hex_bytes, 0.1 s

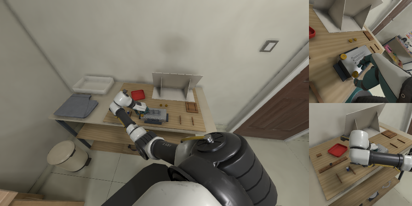R -95 616 493, 0 100 0, 95 0 31, 38, tips 15 20 124, 24 73 125, 6 73 125, -10 40 66, -21 39 59. Base. Head -39 45. Camera 719, 0 72 70, 100 0 0

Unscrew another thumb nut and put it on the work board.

803800852800800800C5B8008117FA8007F3800800800800800800800800800800800800800800800
